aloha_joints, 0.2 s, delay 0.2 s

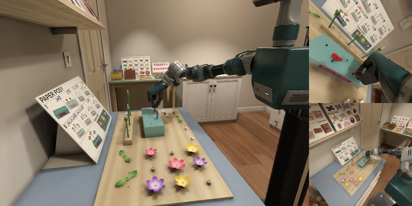R joints 65 50 -64 118 40 -85 48, 558 -152 103, 10 -18 -98, 99 14 7, 0, tips 15 34 124, 17 51 125, 7 44 64, -10 42 58, -21 41 52. Torso joints 616. Base. Camera 490 691 404, 7 -94 -32, -100 -7 -3
[1.128, 0.872, -1.115, 2.054, 0.689, -1.480, 0.846, 0.00, 0.015, 0.034, 0.124, 0.017, 0.051, 0.125, 0.007, 0.044, 0.064, -0.010, 0.042, 0.058, -0.021, 0.041, 0.052, 0.616, 0.000, 0.000, 0.000]

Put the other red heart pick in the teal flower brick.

[1.128, 0.872, -1.115, 2.054, 0.690, -1.480, 0.846, 0.12, 0.015, 0.029, 0.124, 0.015, 0.064, 0.125, 0.007, 0.044, 0.071, -0.010, 0.041, 0.062, -0.021, 0.039, 0.055, 0.616, 0.000, 0.000, 0.000]
